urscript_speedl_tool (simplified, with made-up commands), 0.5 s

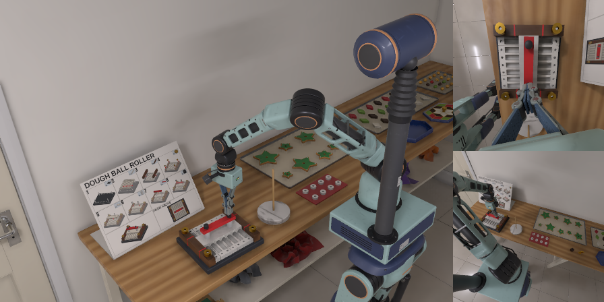R -60 1073 1354, -2 100 -1, -78 -1 63, 0. Base. Camera 1210, -3 52 85, 100 6 0

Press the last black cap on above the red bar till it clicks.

speedl(in_tool([0.001, 0.000, -0.046, 0.00, 0.00, 0.00]), a=5)
rq_move(254)
set_base([0.000, 0.000, 0.000])
